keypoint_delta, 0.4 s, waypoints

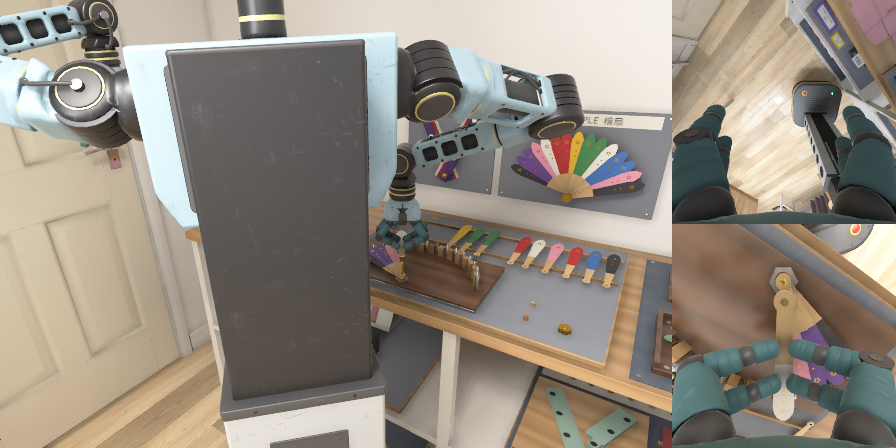R 135 470 920, 0 100 1, -99 0 12, 6, tips 19 -11 108, 19 11 109, -19 10 107, -19 -10 107. L -449 157 874, 0 100 0, 99 0 16, 112, tips 19 66 131, 19 -66 131, -19 -66 131, -19 66 131. Base. Camera 1322, -2 40 92, 100 5 0

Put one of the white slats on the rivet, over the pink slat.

R499501494493499499505499497t500502499i500497498m500499499r500500500 L500500500 B500500500
